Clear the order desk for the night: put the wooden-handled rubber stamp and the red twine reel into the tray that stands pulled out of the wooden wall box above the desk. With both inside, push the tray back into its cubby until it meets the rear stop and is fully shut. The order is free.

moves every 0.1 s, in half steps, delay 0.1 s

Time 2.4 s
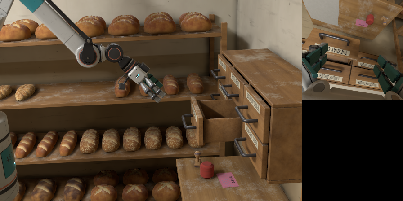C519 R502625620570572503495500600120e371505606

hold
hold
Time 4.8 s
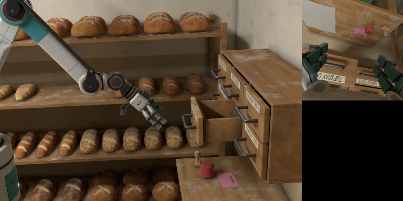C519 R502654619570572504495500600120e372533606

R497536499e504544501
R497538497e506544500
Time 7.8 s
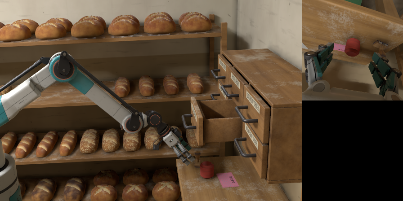C519 R532712650562578503495500600100e404592623

R504500499
R525514500
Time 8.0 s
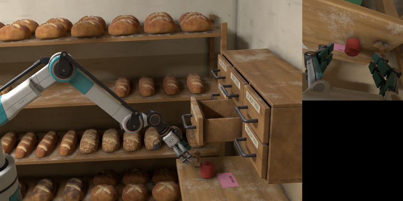C519 R532712650562578503495500600100e404593623

R548530506501500502500
R559540506
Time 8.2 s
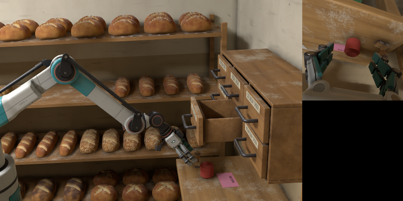C519 R536715651562579503495500600100e405595624

R558540505
R551534503
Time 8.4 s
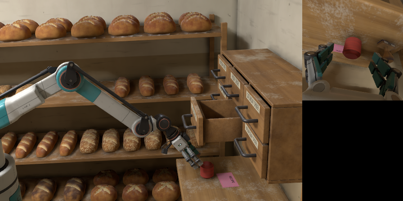C519 R543720652561579503495500600100e409603624

R542530501
R532524500
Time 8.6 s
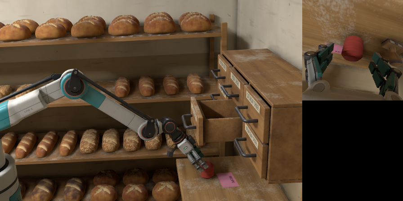C519 R549724652561579503496500600100e412611624

R525516500
R513506500
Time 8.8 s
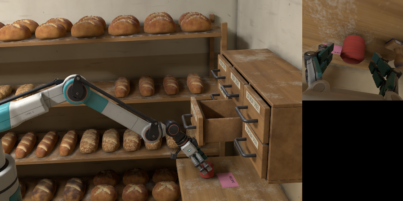C519 R552727652561579503496500600100e414617624

hold
hold
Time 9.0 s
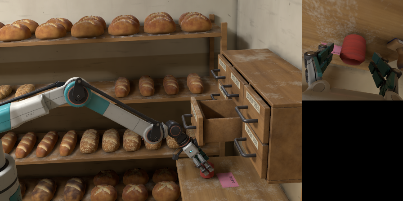C519 R554728652561579503496500600100e415620624

R497496497500498500460
R499498498500498500460
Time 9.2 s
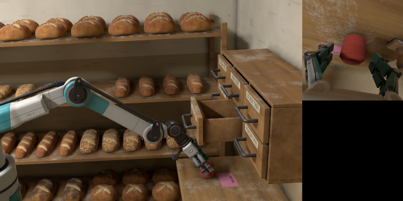C519 R554728652561579503495500600100e415620624

R499498498500500500460
R497496499500500500460
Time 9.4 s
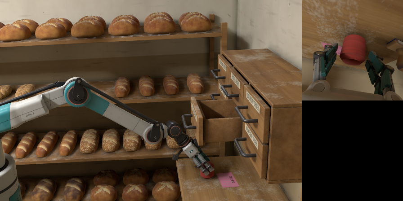C519 R554728652561579503495500600072e415620624

R497496499500500500460
R497496499500500500490
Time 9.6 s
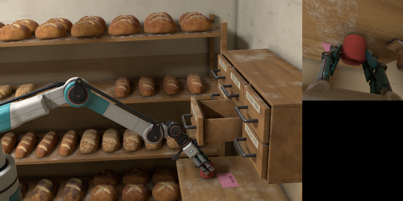C519 R554728652561579503495500600063e415620624

R497496497500500500490
R497496497500500500490
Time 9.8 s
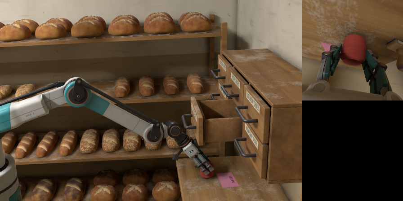C519 R554728652561579503495500600063e415620624

R495492497
R491484499
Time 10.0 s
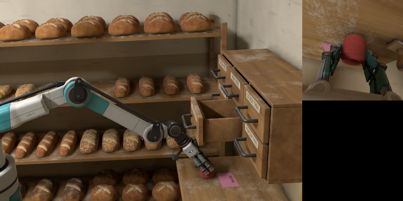C519 R553728652561579503495500600063e415620624

R480478498
R465480496
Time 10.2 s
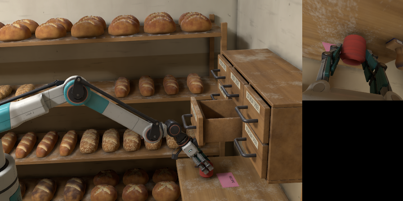C519 R552726652561579503495500600063e414618624

R465484496
R480490498
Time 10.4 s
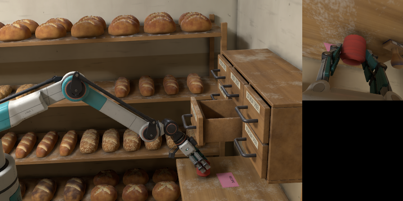C519 R549725652561579503495500600063e413614624

hold
hold
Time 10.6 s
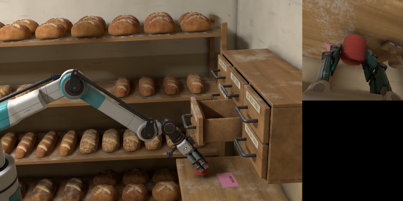C519 R547724652561579503495500600063e412611624

hold
R485470492501500497500
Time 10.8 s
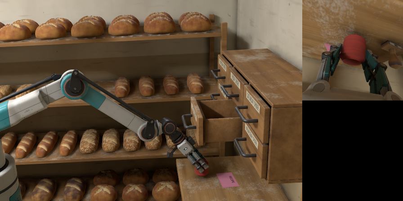C519 R547724652561579503495500600063e412612624

R469444487
R457424484499498498500
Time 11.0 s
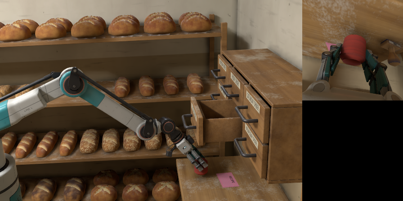C519 R545721651562579503495500600063e411609624

R455416483499498498500
R452410482
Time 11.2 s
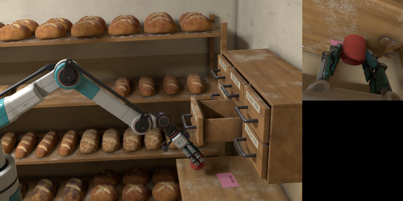C519 R541712650562578504494500600063e408600623

R450404480501498497500
R450402480
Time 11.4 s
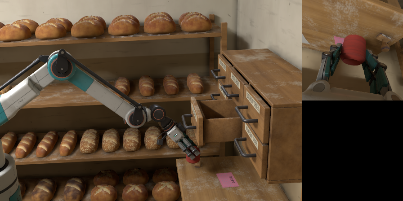C519 R535702648562578504493500600063e403590621

R452402480499498496500
R454402481499498496500
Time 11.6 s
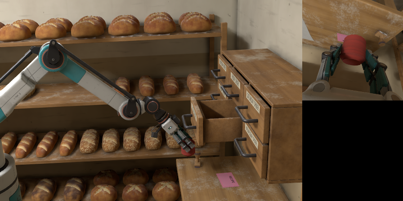C519 R530691646563577505493500600063e396581619

R456400480501498497500
R460398479501498497500
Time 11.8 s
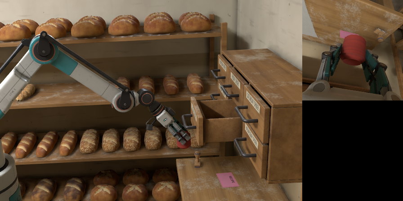C519 R525681644564577505492500600063e389572617

R464398478501496496500
R467398477501496496500
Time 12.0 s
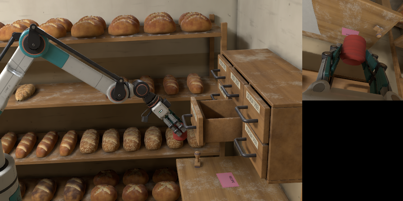C519 R521670642564576506491500600063e381565615

R471396476501498496500
R478396476501498496500
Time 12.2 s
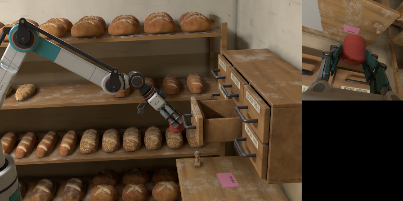C519 R517658639565575507489500599063e374559612

R483396474501496496500
R490394468501496496500
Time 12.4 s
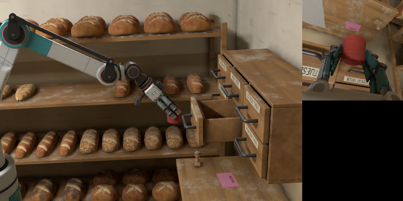C519 R515647637566575508488500599063e367554610

R497394463501498496500
R507396462501498496500
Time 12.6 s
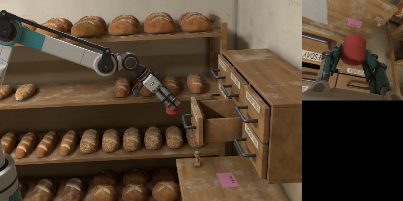C519 R514638634567574509487500599063e361551607

R516400459502496493500
R532408456501496491500
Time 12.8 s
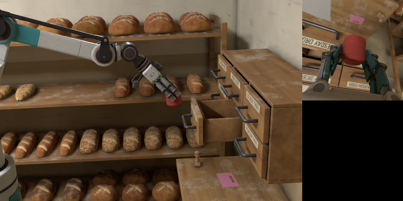C519 R515624629568573510486500599063e357549606

R549418451502496493500
R570436448500496494500
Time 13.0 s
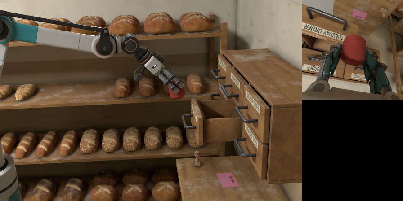C519 R518617626569572511485500599063e356549604

R584458448500496494500
R587488451501494496500
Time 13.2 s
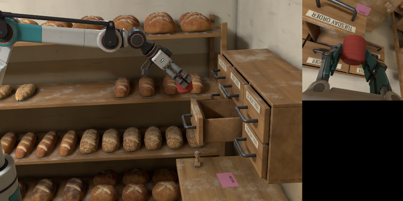C519 R528609619570570513482500598063e361551603

R582512455501494497500
R566532464499496498500
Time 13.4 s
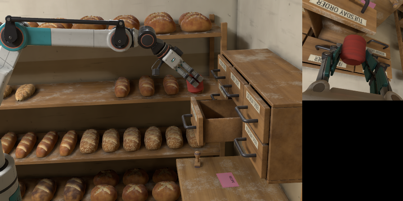C519 R538609614570570515480500598063e369555601

R548548474500496500500
R534552483499496503500
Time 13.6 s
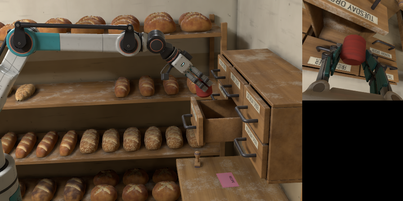C519 R545613611570570516478500598063e377560600

R528550489499496504500
R527550491499496504500
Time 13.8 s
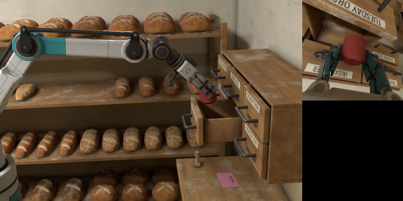C519 R548618609569571516477500597063e382564599

R529552491498496507500
R533554492497496509500
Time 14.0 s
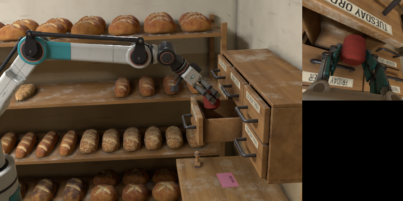C519 R552626609567572517475500597063e387568599

R538554494497496509500
R537548499498494507500
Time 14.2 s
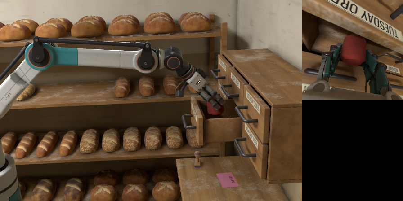C519 R555630608564575517474500597063e393573598

R532538502498494507500
R523530505
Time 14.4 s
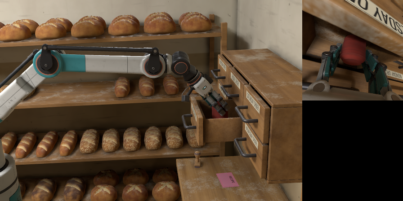C519 R560637608562577518472500596063e399580598

R514524506499498503500
R505512503
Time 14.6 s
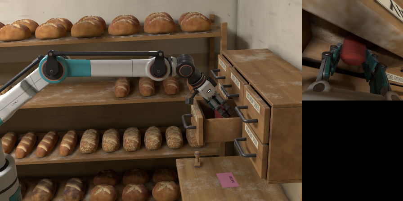C519 R564641609559578519470500595063e403586598

R499500498500500500512
hold
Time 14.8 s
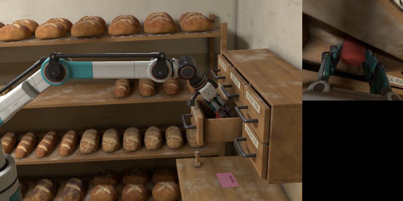C519 R564643609559579519470500595063e404588598

hold
hold
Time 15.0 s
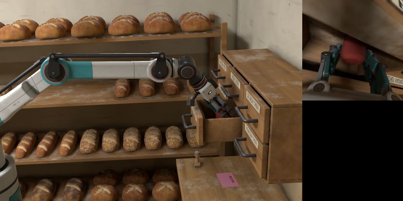C519 R564642609559579518470500595071e404588598

R497498499
hold
